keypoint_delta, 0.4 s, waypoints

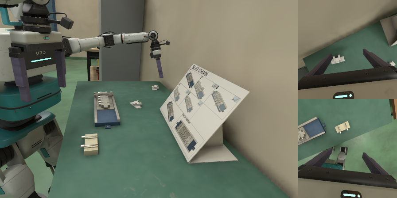R -295 203 512, 0 100 0, -25 0 -97, 128. L 109 294 1193, 29 95 -12, -5 -11 -99, 128. Base. Camera 418, 3 37 93, 100 -9 0

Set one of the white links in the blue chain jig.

R500500500 L483491544498524531468491533 B500500500
